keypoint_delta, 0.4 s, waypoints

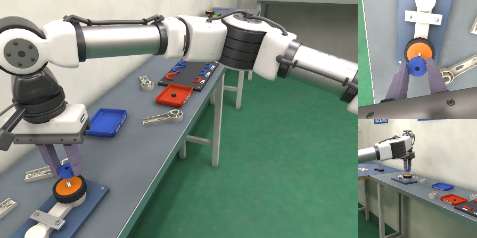R -214 333 342, 0 100 0, -100 0 4, 28. Camera 424, -2 56 83, 100 3 0

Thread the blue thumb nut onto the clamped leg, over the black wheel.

R494512494472500501528500499
